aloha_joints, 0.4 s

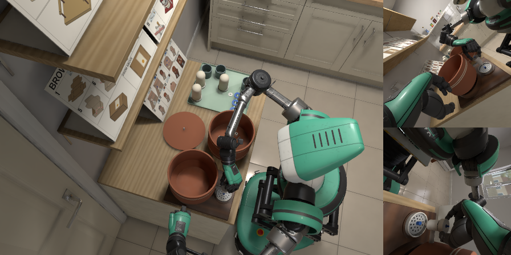R joints 120 25 -92 108 134 -53 -85, 363 130 144, 26 42 -87, -85 52 0, 18, tips 15 24 124, 15 69 126, 6 45 64, -10 42 57, -22 41 52. L joints 79 62 -23 82 119 -104 -60, 500 332 246, 18 -25 -95, -3 97 -26, 24, tips 15 -27 124, 24 -66 126, 7 -66 125, -10 -41 66, -22 -39 60. Torso joints 164. Base. Camera 396 550 1556, 12 -42 -90, -96 -27 0
[1.384, 1.084, -0.407, 1.424, 2.084, -1.808, -1.052, 0.25, 0.015, -0.027, 0.124, 0.024, -0.066, 0.126, 0.007, -0.066, 0.125, -0.010, -0.041, 0.066, -0.022, -0.039, 0.060, 2.090, 0.436, -1.598, 1.893, 2.345, -0.920, -1.484, 0.19, 0.015, 0.024, 0.124, 0.015, 0.069, 0.126, 0.006, 0.045, 0.064, -0.010, 0.042, 0.057, -0.022, 0.041, 0.052, 0.164, 0.000, 0.000, 0.000]

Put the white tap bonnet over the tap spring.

[1.384, 1.084, -0.407, 1.424, 2.084, -1.808, -1.052, 0.25, 0.015, -0.027, 0.124, 0.024, -0.067, 0.126, 0.007, -0.067, 0.125, -0.010, -0.041, 0.066, -0.021, -0.039, 0.060, 2.091, 0.452, -1.596, 1.917, 2.341, -0.915, -1.476, 0.03, 0.016, 0.029, 0.123, 0.016, 0.064, 0.125, 0.006, 0.045, 0.065, -0.010, 0.041, 0.059, -0.022, 0.041, 0.053, 0.164, 0.000, 0.000, 0.000]
